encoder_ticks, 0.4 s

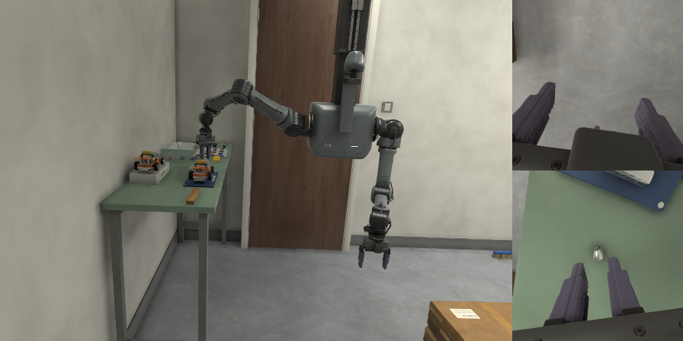R joints 136 47 72 100 67 26 -101, -17 -715 920, 0 0 -100, 55 -83 0, 25. L joints 6 -2 -18 88 -3 -94 21, 450 107 582, 0 0 -100, 0 -100 0, 94. Torso joints 285. Base. Camera 1813 -384 1325, -97 -3 -25, -4 100 5
3590,2579,2862,3189,2809,2340,899,25,2119,2022,1844,3046,2016,975,2285,94,285,0,0,2048

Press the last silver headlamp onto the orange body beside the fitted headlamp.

3564,2605,2917,3191,2774,2303,887,25,2120,2022,1845,3045,2016,975,2285,94,285,0,0,2048
